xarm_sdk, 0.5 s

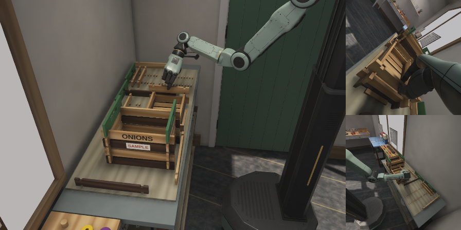R 643 -112 136, 31 12 -94, 10 98 16, 0, tips 20 45 148, 22 68 150, 8 53 80, -13 45 71. Base. Camera 450 1272 948, 10 -81 -58, -99 -12 -1
arm.set_servo_cartesian([642.7, -112.5, 135.9, 170.4, 17.3, 171.3])
arm.set_gripper_position(0)
arm.move_thumb(19.6, 44.7, 148.4)
arm.move_index(21.7, 68.1, 149.9)
arm.move_middle(8.1, 53.0, 80.0)
arm.move_ring(-13.2, 45.3, 70.9)
base.move(0.0, 0.0, 0.0)

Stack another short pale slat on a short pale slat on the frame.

arm.set_servo_cartesian([642.5, -112.3, 123.7, 170.5, 17.3, 171.2])
arm.set_gripper_position(3)
arm.move_thumb(20.7, 59.5, 142.7)
arm.move_index(23.7, 53.9, 143.8)
arm.move_middle(8.1, 52.9, 79.8)
arm.move_ring(-13.3, 45.7, 71.2)
base.move(-0.2, 0.0, 0.0)
